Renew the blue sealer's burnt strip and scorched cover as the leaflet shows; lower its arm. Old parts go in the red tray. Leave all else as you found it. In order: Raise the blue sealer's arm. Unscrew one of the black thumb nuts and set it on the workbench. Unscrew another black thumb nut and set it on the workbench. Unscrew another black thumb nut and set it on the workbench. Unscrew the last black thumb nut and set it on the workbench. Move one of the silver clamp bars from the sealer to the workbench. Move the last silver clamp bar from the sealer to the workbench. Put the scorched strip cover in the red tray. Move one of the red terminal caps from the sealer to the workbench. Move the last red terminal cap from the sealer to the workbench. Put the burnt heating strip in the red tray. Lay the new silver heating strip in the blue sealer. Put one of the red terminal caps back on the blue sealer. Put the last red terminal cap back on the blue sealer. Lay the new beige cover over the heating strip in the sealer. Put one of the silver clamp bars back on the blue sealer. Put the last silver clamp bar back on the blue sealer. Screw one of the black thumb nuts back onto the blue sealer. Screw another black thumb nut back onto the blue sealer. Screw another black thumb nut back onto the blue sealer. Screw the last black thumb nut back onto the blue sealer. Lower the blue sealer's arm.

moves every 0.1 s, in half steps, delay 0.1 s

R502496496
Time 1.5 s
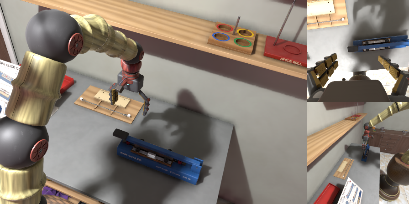C543 R492698452500600500590500457132e455572371

E509501
E533502
E567504
E602507
R499498497 E628509
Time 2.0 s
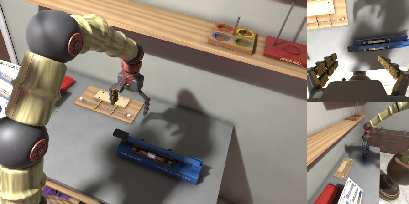C543 R492698452500600500590500457132e455572371

E641509
E637509
E619508
E586506
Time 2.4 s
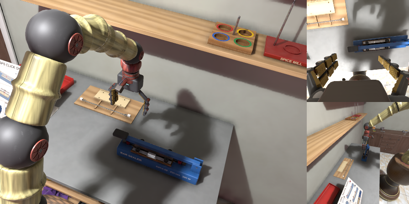C543 R492698452500600500590500457132e455572371

hold
hold
hold
hold
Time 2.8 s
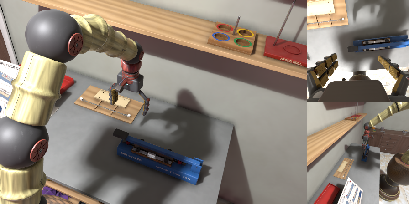C543 R492698452500600500590500457132e455572371

hold
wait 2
B501497500
B502487500
B504475500
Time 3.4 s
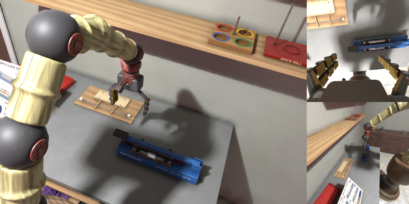C543 R492698452500600500590500457132e455572371

B505471500
B504479500
hold
hold
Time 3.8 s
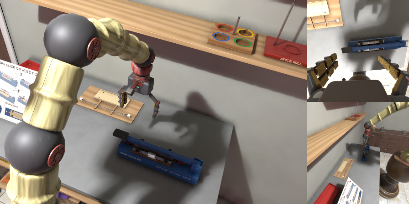C543 R504698449500600500590500457132e464573368

hold
hold
hold
hold
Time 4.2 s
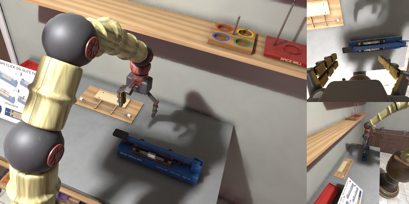C543 R501698449501600500590499457132e464572368

hold
R500496498
hold
hold
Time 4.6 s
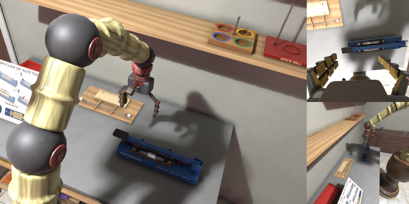C543 R502698449500600500590500457132e464573368

R491504498500518500460
R482510500500538500460
R466520504500568500460
R457526508500590500500
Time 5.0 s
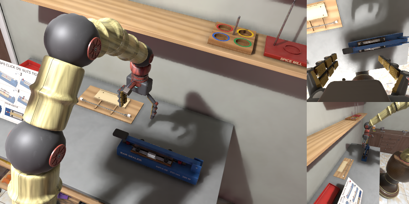C543 R500699450500600500582500442131e463573369

R448534508500602500460
R448536506502606500460
R448538506502606500460
R450542508502604501460
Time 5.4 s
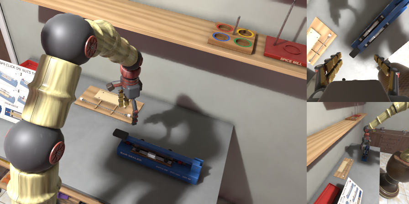C543 R489707452501600500524499403100e460575373

R456562506500590502468
R466578504500570502500
R482570500500542500500
R492548500502518500500
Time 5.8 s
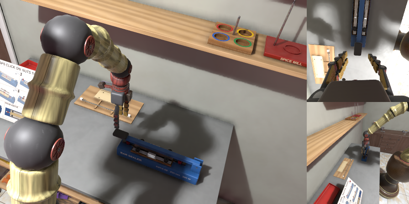C543 R481721453500600499467499406064e460581381

R500518498
R501504494
R501496496
hold
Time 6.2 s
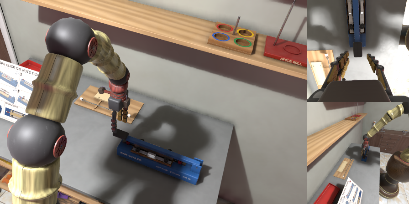C543 R481725454500600500463500407064e460582382

hold
hold
R501496498
hold
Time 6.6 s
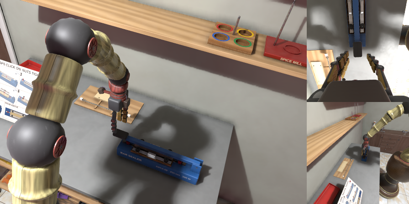C543 R481725454500600500464500407064e460582382

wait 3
R501494496
hold
R503494495
hold
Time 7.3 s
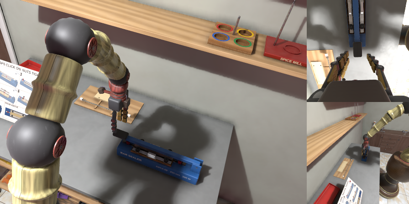C543 R481725454500600500464500407064e460581382

hold
hold
R503512497
R505528497
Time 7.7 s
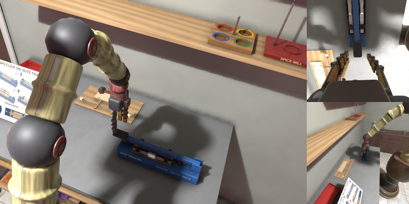C543 R481725453500600500464500407064e460581381

R507548494500502502500
R506556499502502501470
R503554495
R501540498
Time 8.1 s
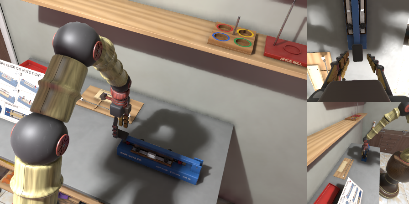C543 R482735453499600500463500407064e462586386

R501520496
hold
hold
hold
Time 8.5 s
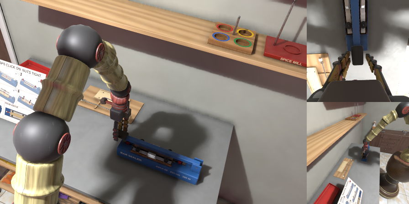C543 R482739453500600500463500407048e463589389

hold
hold
hold
R501480496
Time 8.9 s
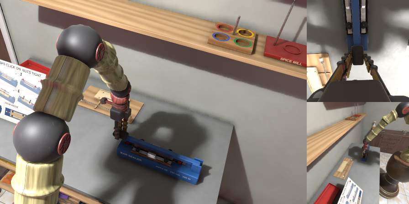C543 R482739453500600501463501407040e463589389

R503460495500500502490
R509424494501500504500
R514398490501500504500
R522382489500500502500
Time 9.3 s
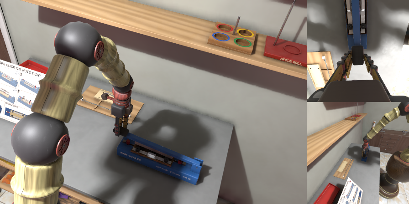C543 R483730453496600501463500407040e463585385

R527380485500500502500
R537382483500500502500
R542384480500500502500
R550386478500500500500
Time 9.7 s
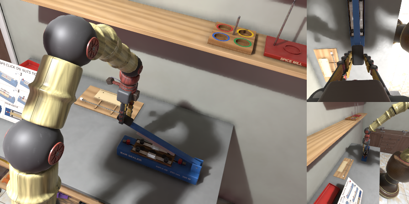C543 R488707451492600503463500407040e462575372

R558390474500500500500
R563394473500500500500
R571400469500500500500
R577406467500500500500
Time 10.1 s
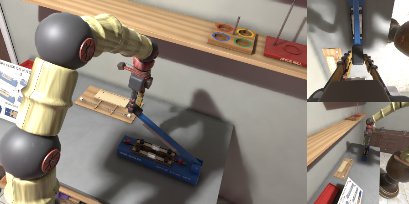C543 R498686447488599505464500407040e463569361

R582410466498500500500
R586416463498500500500
R592422462498502500500
R595428459500502500500
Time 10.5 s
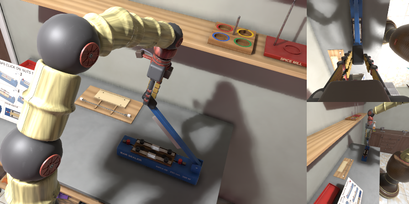C543 R515666440484598506464500407040e468567354

R599436458500502500500
R603442457500502500500
R607450456500500500500
R608458454
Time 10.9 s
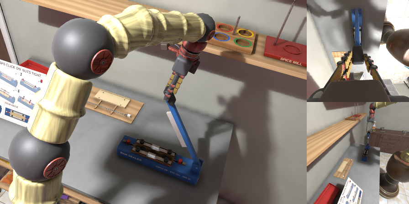C543 R534654433480598508464500407040e476568353

R610464453500502498500
R612472453498502500500
R614480452499500502500
R616488452500500500500
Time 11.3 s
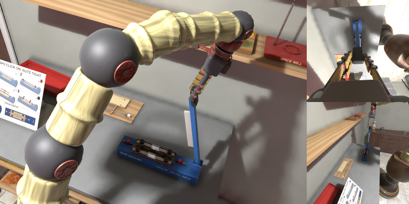C543 R553647425477597509464500407040e485571354

R614494450500502500500
R614502450500502500500
R610510453498500500500
R604516455498500500500
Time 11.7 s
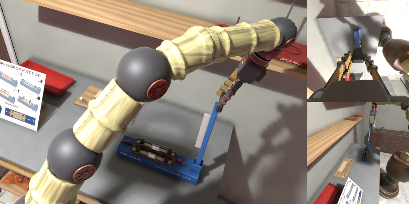C543 R575645417474596511463501407040e501580355

R593520459500500500500
R567518470500502500500
R542516478498502499516
R521512487
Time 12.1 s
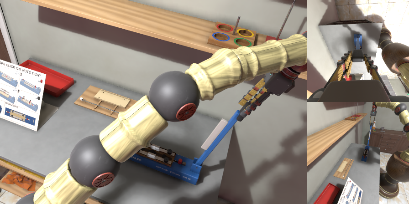C543 R593647409471595512463501407039e518595356

R514510489498500499500
R508508492
hold
hold
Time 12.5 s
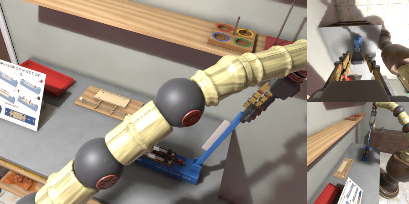C543 R596649408471595511464500407054e521598356

hold
hold
hold
hold
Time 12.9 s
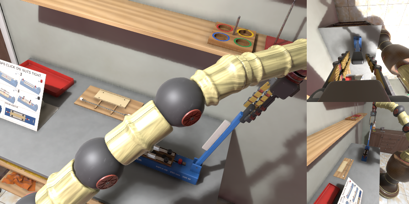C543 R596649408472595511463500407056e521598356

hold
hold
R493496497
R489496498
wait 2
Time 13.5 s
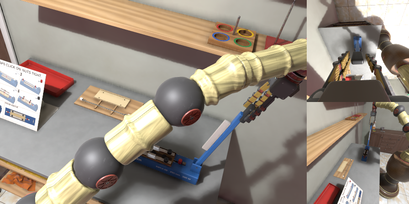C543 R595649408472595511463500407056e520597356

hold
hold
R482498504
R462500511
R429502523
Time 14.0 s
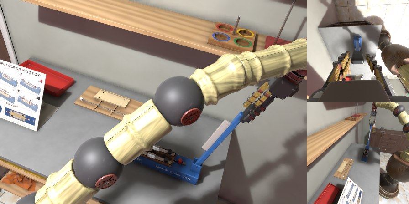C543 R594650409471595511463500407056e517594356

R405506533500502498500
R388516541498508499500
R385530544495514497477
R393552544491526496500
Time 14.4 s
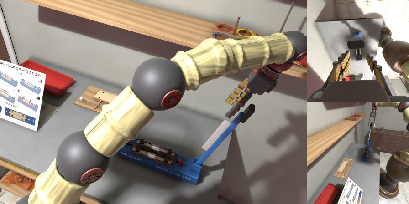C543 R575653416473596511460499408056e501581355

R405570543486540495500
R422590537483554496500
R438602533482564494500
R449612529481570490500
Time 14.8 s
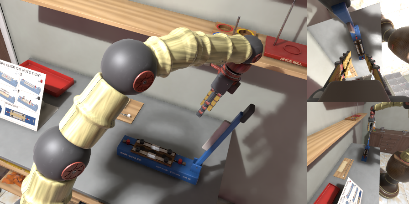C543 R558669425479597508435492425041e491577358

R453614528483574488500
R455614527485576487500
R457614527487576487500
R459618526489570486500
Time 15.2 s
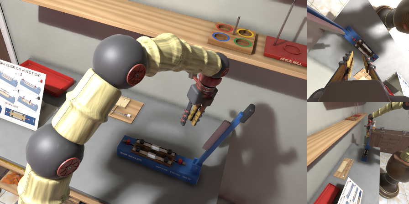C543 R549692431489599504406491468033e488579364

R464620523493564487500
R469622518495552489500
R478620511498540490500
R485618508499526494500
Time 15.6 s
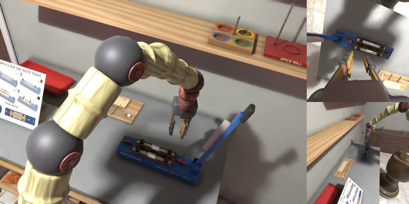C543 R543714435497600501400497505033e488584370

R493608504501516496500
R498582500
R500552498
R500520498
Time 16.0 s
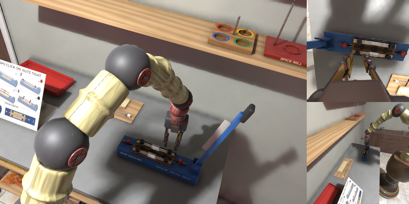C543 R541737437500600500402500518033e493595379

R497506497500500500500
hold
R500496500
hold
